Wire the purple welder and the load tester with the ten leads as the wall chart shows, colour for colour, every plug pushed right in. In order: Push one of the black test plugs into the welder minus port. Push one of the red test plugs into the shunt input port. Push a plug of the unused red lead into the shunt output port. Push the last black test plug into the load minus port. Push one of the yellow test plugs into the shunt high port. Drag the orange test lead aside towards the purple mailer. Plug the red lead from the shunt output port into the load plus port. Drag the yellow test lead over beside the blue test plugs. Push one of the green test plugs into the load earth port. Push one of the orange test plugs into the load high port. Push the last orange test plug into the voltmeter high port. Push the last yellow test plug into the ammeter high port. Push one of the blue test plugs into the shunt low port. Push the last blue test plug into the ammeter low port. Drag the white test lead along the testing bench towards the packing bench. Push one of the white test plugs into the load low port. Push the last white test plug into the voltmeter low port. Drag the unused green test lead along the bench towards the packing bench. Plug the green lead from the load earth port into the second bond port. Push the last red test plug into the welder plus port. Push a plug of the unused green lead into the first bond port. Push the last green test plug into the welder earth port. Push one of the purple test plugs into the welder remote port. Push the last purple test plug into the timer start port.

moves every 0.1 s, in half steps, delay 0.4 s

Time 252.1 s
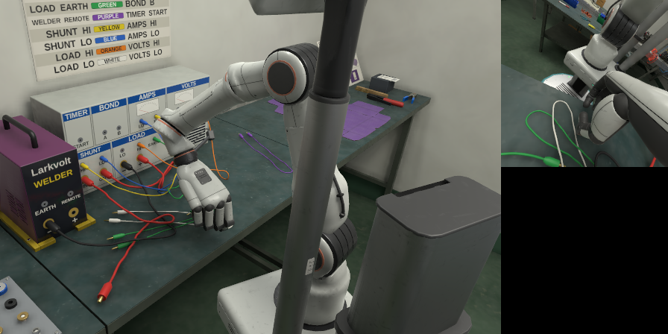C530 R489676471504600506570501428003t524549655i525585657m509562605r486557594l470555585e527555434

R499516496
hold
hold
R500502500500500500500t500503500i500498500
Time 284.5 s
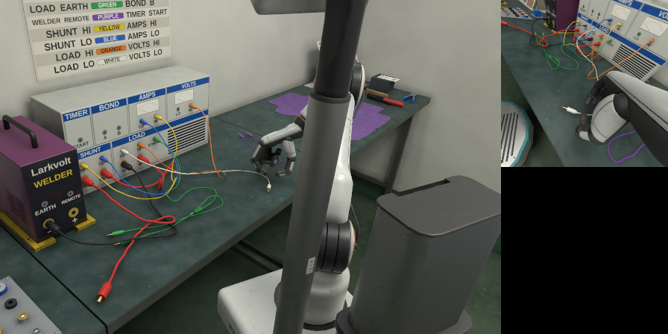C530 R532676541496595469401500514009t524545654i525589657m509562605r486557594l470555584e557569470

R500516498
R500510500
hold
R502504498
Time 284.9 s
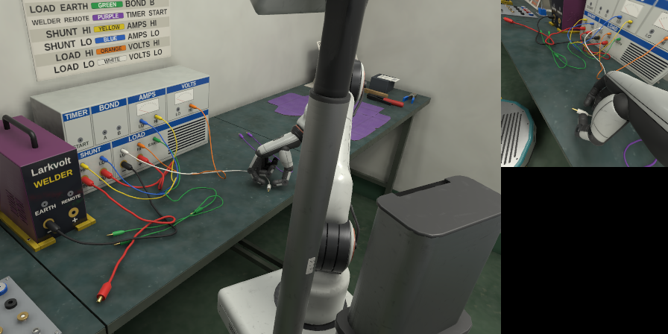C530 R530681535496595469401500512009t524545654i525589657m509562605r486557594l470555584e556568469

Rt500502500i500498500
Rt499504501i500496501
hold
Rt499503501i500496501
Rt500503500i501495500
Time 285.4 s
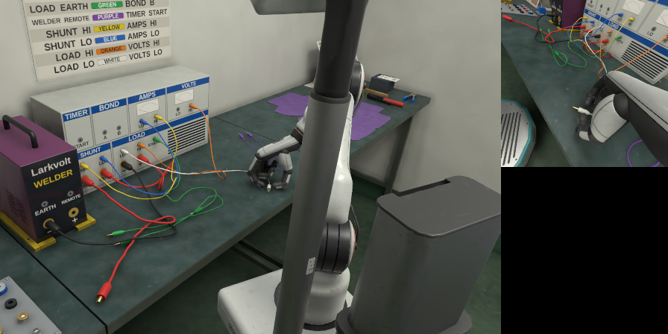C530 R529683535496595469401500513009t525545654i525589656m509562605r486557594l470555584e556568470

Ri501495500
Rt500503500i501495500
Ri500495500
Rt500499500i500495500
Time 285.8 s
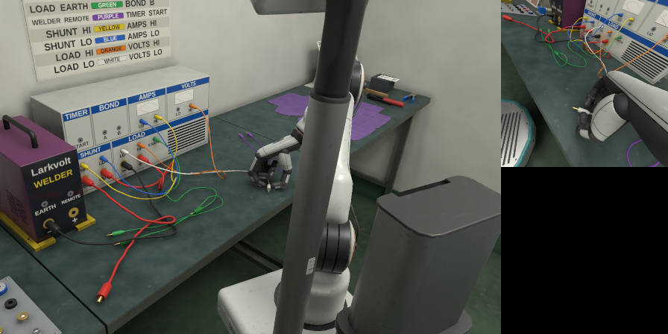C530 R530683535496595469401500513003t525549655i525585657m509562605r486557594l470555584e556568469

Rt501507497i501493496m500500498r500500498l500500499
Rt502516492i503485491m500500495r500500496l500500496
R502502498t503524487i504479486r500500496l501500496
Ri504480487m500500495r500500496l501501496
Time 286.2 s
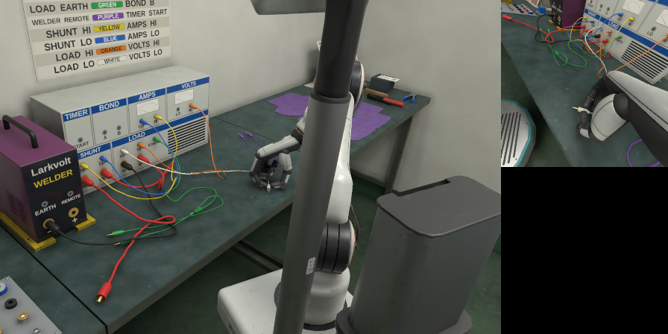C530 R530683535496595469401500513000t525551654i526579657m509562605r486557594l470555584e556568469

Rt502524488i503479487m500500496r500500496l501501496
Rm500500496r500500496
Rt503524488m500500496r500501496l500501497
Rm500500496r500501496l500501497
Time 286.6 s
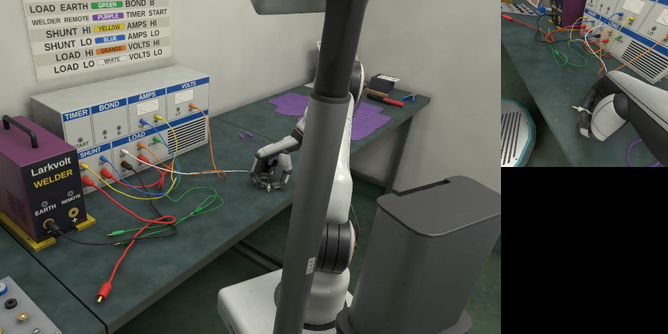C530 R530684535496595469401500512000t525552653i527577655m509562601r486557590l470556581e556569470

R500498498m500500496r500501496l500501497
R496476499499502496500m500500496r500501496l500501497
R492452500496508493500t502522488i503480487m500501496
R481442506492520483500t502517491i503483490r499502498l500501498
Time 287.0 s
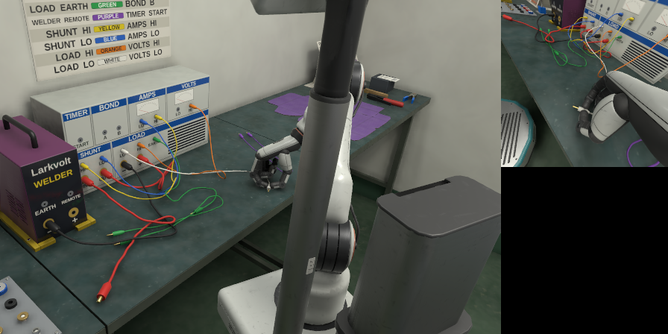C530 R530683535496595469401500513000t525553654i527577656m509562595r486557585l470557576e556569470

R472448510489530476500t502520489i503481488m500502498r499502498l500501499
R464456514490538472500t503522488i504479487
R460462515492542473500t503523487i505478486r500502499
R457462518496544474500
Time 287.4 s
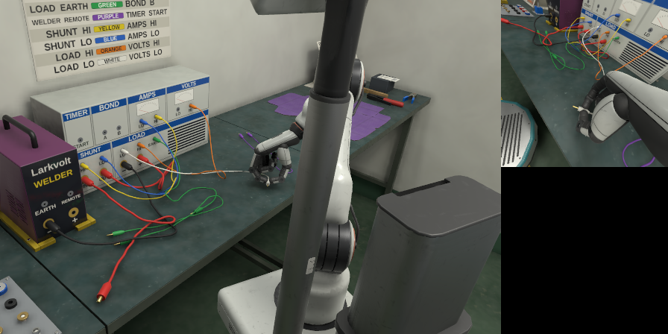C530 R529677535499595467402505517000t525553654i527577656m509562590r486558581l469558573e555567467

R455464520499544478500
R454464522504546481500
R454464524508546482500
R454462526513544483500
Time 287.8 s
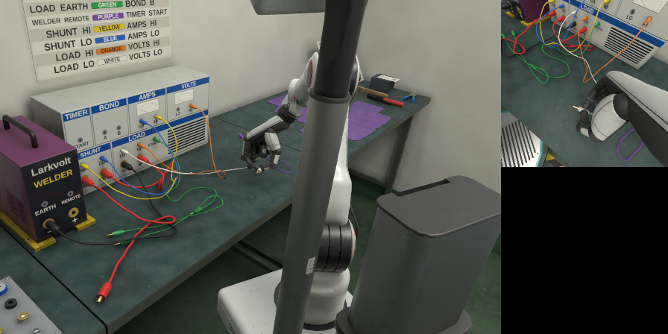C530 R521668538507591459414527543000t525553654i526577656m509564589r486560579l469559572e550562461

R453462527515542484500
R453462527519542484500
R458464525521538485500
R458462521522536487500
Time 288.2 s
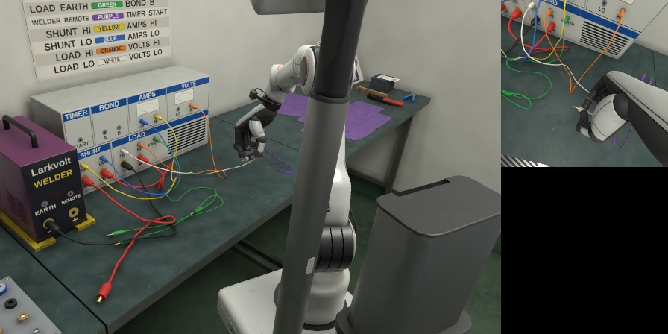C530 R511661544507591458438537570000t525553654i526577656m509564589r486561579l469559572e545559454

R459464519522536487500
R460468515522538489500
R461472508521538493500
R462474506520540498500
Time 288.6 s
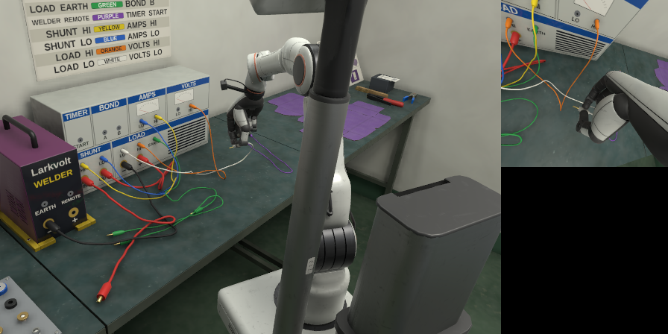C530 R501653550507595468467532589000t525553654i526577656m509564589r486561579l469559572e541557448

R462474506520542500500
R464474506521544502500
R463474508524544505500
R463474510526544507500
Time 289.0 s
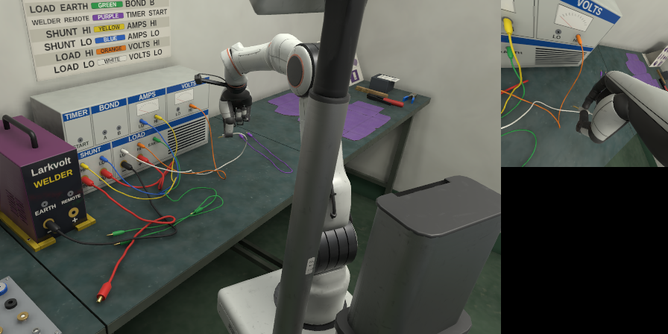C530 R493647554506598481497519598000t525553654i526577656m509564589r486561579l469559572e538555443

R463472510529544510500
R464472512530540514500
R464476514530538514500
R466488515528532514500
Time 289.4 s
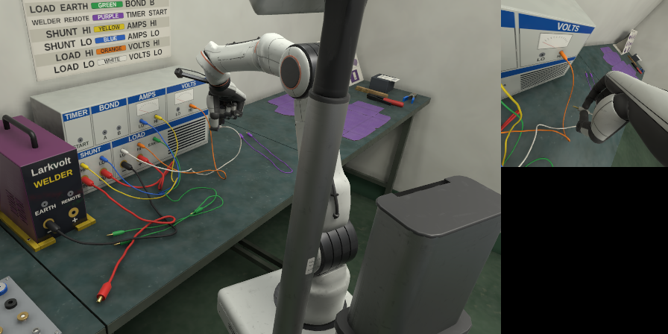C530 R484641557499600498529502596000t525553654i526577656m509564589r486561579l469559572e535555441

R468500515523522511500
R474514514514512507500
R480520512507506505500
R493516508
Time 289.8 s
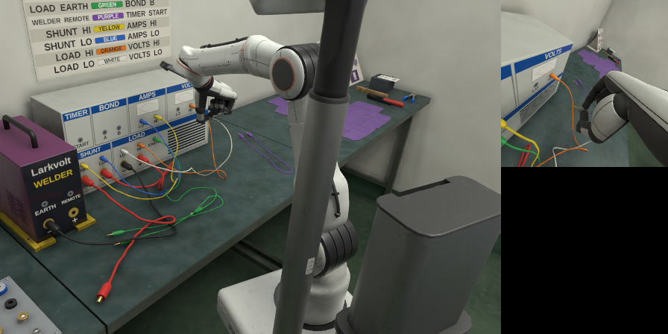C530 R475636562492597521557487581000t525553654i526577656m509564589r486561579l469559572e530556440

Rt502522487i504480487
Rt502518490i504483490m500501498r499501498l500501499
Rt501513493i502487493m500501497l500501498
Rt501510495i502490495m500501498
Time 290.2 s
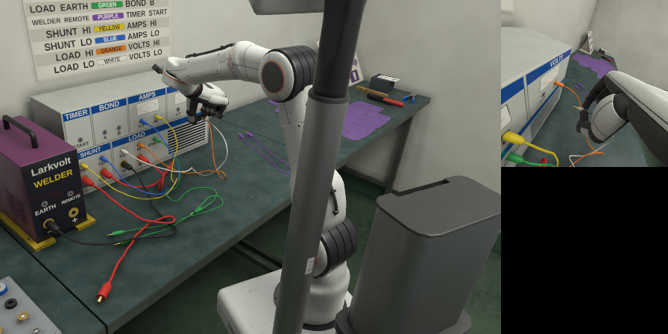C530 R470639566490595531564482575000t525553654i526577656m509564589r486561579l469559572e526558443

Rm500500501l501500500
Rr500500501
hold
hold
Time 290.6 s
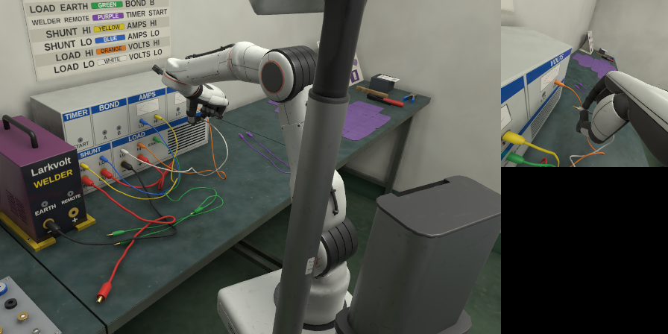C530 R470639566490594531564482575000t525553654i526578656m509565587r485562578l468560571e525558443

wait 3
R504498499
hold
hold
Rm500499501l501499501
R500498500
R488498511
